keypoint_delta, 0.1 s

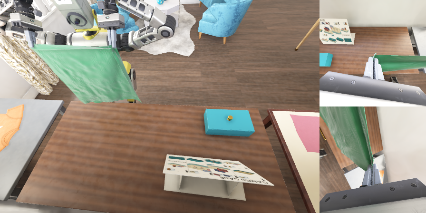R -653 367 652, -5 77 -64, -7 -64 -76, 2. L -240 366 613, -6 77 -64, -95 14 26, 3. Base. Camera 1674, -5 82 57, 100 6 0

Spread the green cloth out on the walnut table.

R500504498498498498498504505 L501504497506501501497502504
